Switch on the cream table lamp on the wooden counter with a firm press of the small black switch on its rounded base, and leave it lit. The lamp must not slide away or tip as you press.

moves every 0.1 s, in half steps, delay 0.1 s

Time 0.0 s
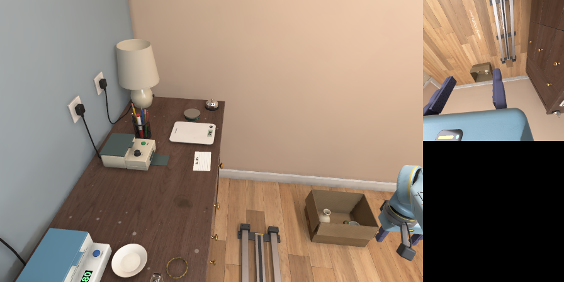C539 R609659342499600500401499510072e576590269

hold
B501500501
B505500502
B510500504
B515500506
B519500509
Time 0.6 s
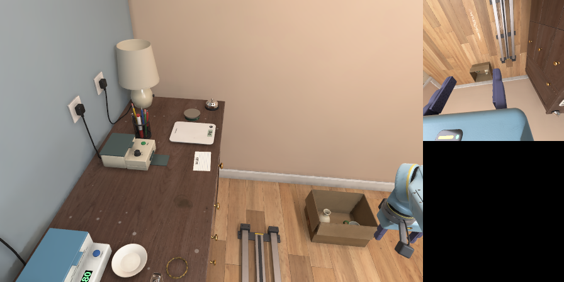C539 R609659344499600500400499510072e576590272

B524500511
B529500513
B534499515
B538498517
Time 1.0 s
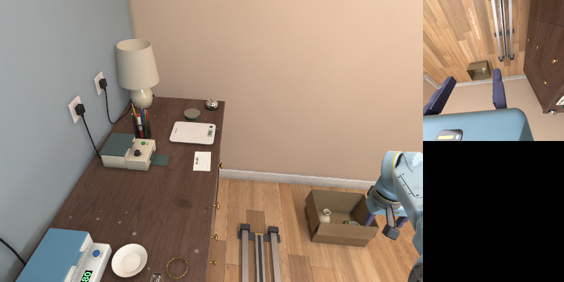C539 R606659358499600500400499506072e576590286

B542498519
B545498520
B549496522
B553494523
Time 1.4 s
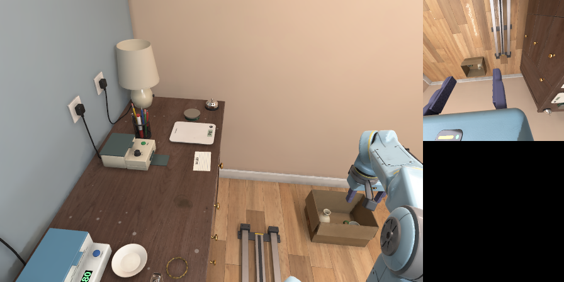C539 R601659379499600499400499500072e576590307

B557494525
B560493526
B563491528
B565489529
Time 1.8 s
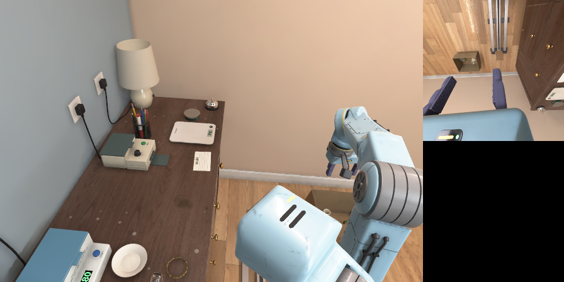C539 R595658407500600500400499492072e575590333

B567487529
B568485529
B569483530
B570482531
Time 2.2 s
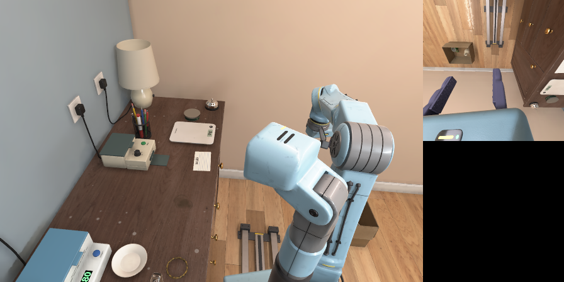C539 R587659439500600499401499483072e575590364

B570480532
B571478532
B570476531
B568474531
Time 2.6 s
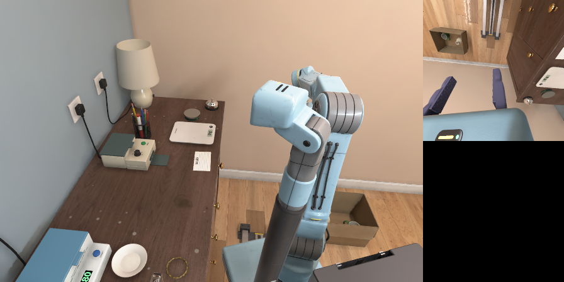C539 R579659472500600499404499474072e574590397

B568473531
B565473530
B563472530
B561470530
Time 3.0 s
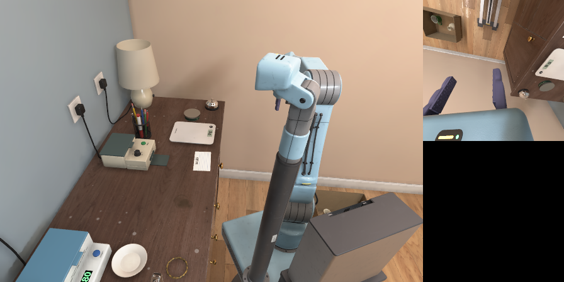C539 R571659504500600499407499465072e574590428

B558470528
B555471527
B551471526
B548471524
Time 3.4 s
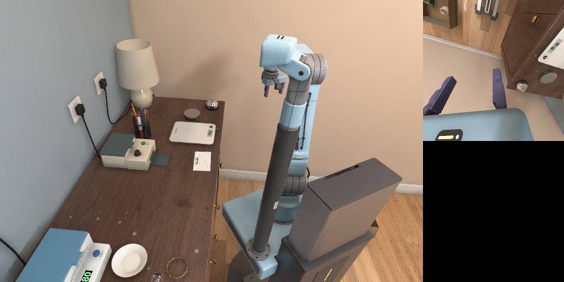C539 R564659531500600499410499456072e573590455

B545472523
B541473522
B537475520
B533477518
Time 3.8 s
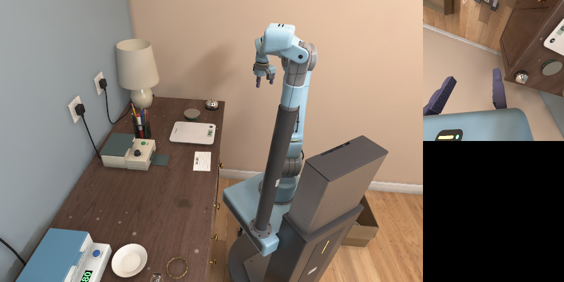C539 R558659553500600499413499450072e573590477

B530479516
B526481514
B522483512
B518486511
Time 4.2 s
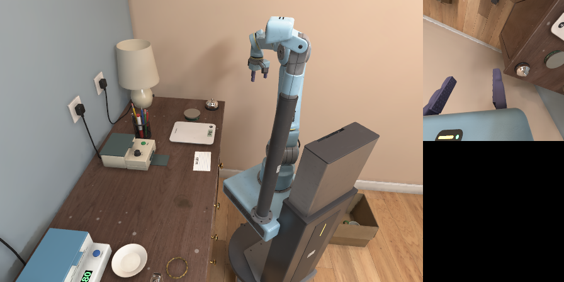C539 R554659567500600499416499446072e573590491

B514488508
B511492506
B507495504
hold
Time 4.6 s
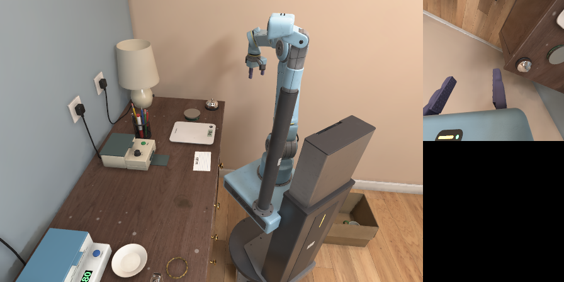C539 R552659573500600499417499444072e573590497

hold
hold
hold
hold
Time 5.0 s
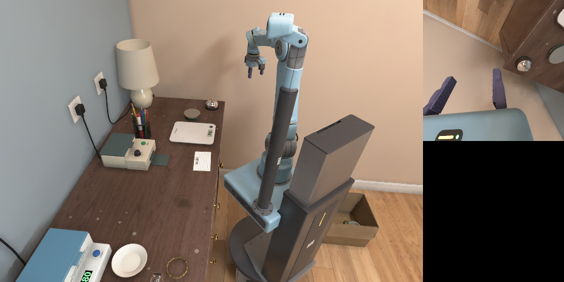C539 R552659573500600499417499444072e573590497

hold
hold
R474506505498504507460
R442512510497508513460
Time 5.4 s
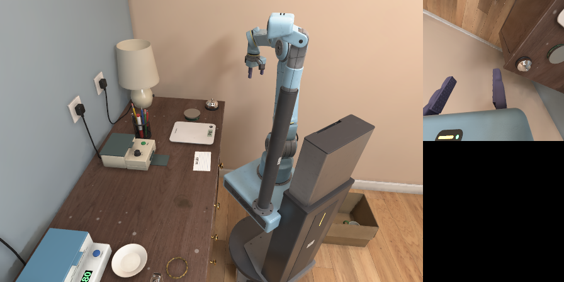C539 R550659574498600499416497445070e573590498

R419518514495512520460
R405518516494514524460
R397522518495514526460
R395524518495516526468
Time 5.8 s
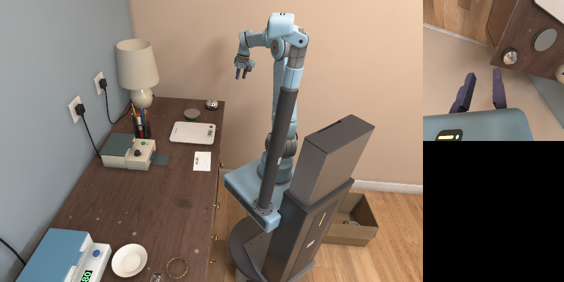C539 R530663577481598496413481454018e569592506

R395522518493516527500
R395522518493516527500
R397524518495516526500
R397524516495516526500
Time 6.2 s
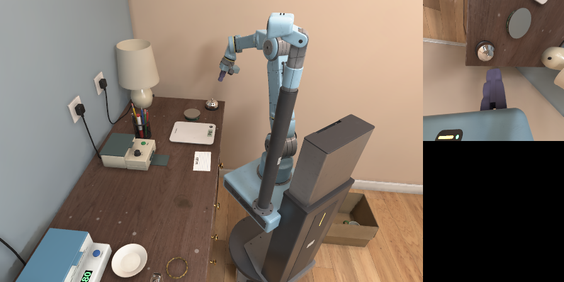C539 R510668580464593494413465465000e565596513

R395524517495516526500
R397526518495516526500
R400526519495516528500
R399528517493516529500
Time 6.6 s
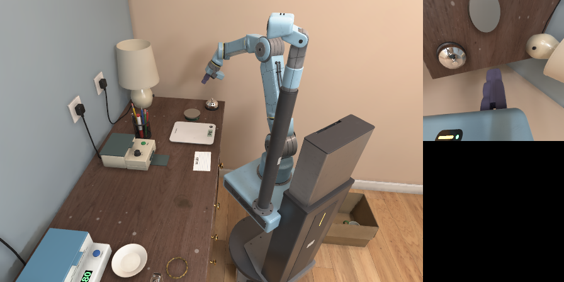C539 R484674584444583495420445478000e557603524

R399528517493516527500
R398528515495516526500
R400530515495516526500
R403532516495516526500
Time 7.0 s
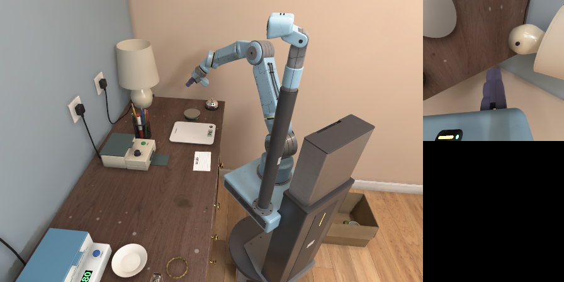C539 R465680587431572498429431489000e551609532

R403534516495516526500
R405536516495516526500
R416534513496514524500
R428532511495512520500
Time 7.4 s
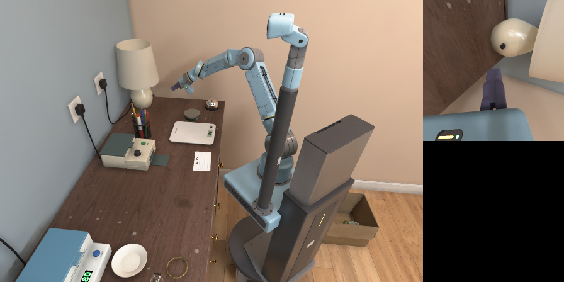C539 R442689590417556504444417501000e543624544

R444526509498510515500
R460518507500506508500
R480508503
R494502500
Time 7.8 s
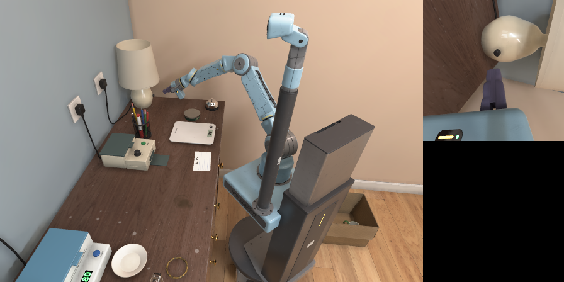C539 R432693592414551508450414505000e539631549

hold
hold
R484514502
R470528504
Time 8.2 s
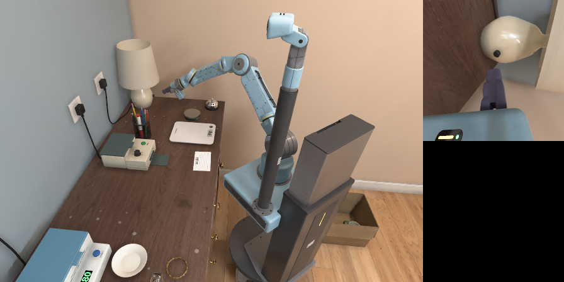C539 R431694592414550508450414504000e538633549

R464532504500502500500
R466524503
R468520503
R471516502
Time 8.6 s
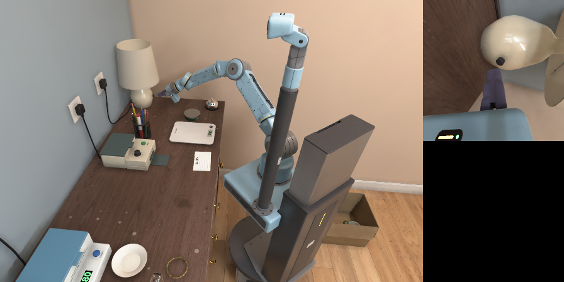C539 R423700592414550508450414505000e531639550

R480508503
R484506502500502500500
R488504501
R490502501
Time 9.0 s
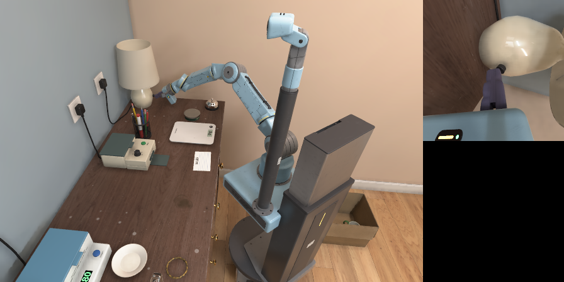C539 R420702593414550509450414505000e527641549

hold
hold
R512494499
R529486498
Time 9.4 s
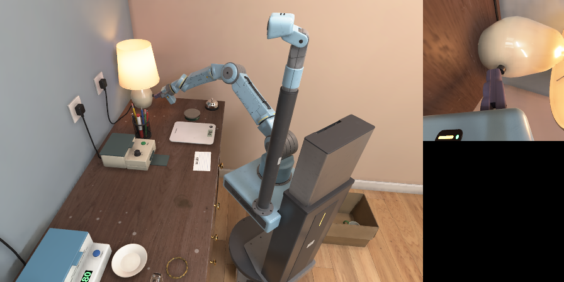C539 R420701593414551509450414505000e528641549

R553468496
R570458491500500500540
R576446491500500500540
R570442491500498500540
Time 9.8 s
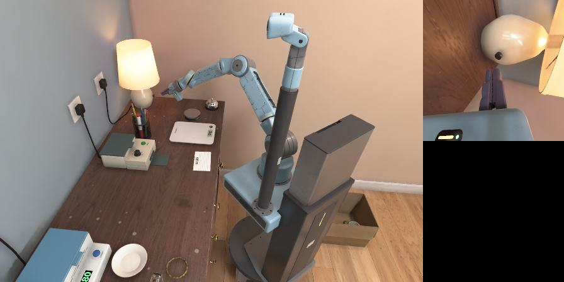C539 R432694592414550509450414505004e537634550

R558446492500498500540
R548454495500500500540
R534464495498500501536
R522476496
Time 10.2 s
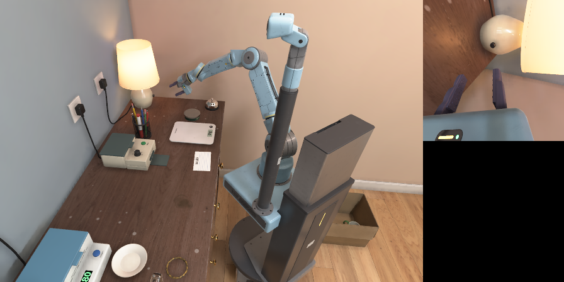C539 R445682590414550509450413505065e550621545

R510490499
hold
R500500500
hold
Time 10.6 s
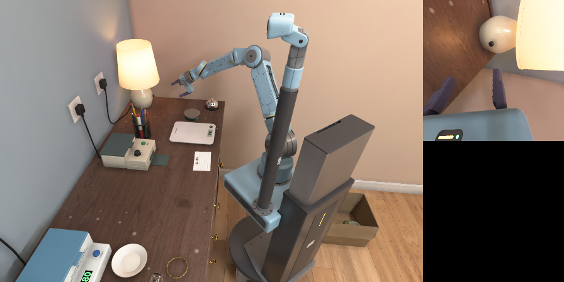C539 R446681590414550509450413506072e551619544

hold
hold
hold
hold
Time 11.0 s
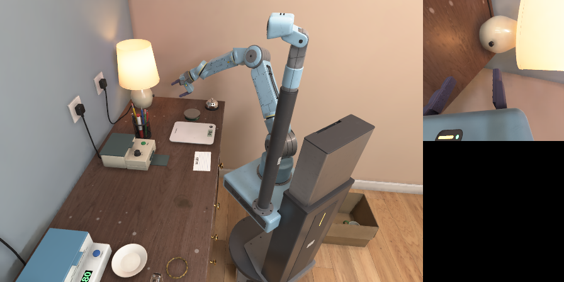C539 R446681590414550509450413506072e551619544

hold
hold
hold
hold
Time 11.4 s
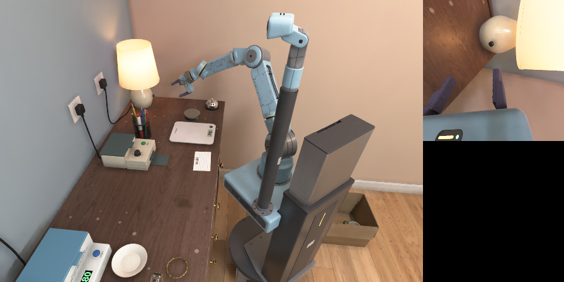C539 R446681590414550509450413506072e551619544

done
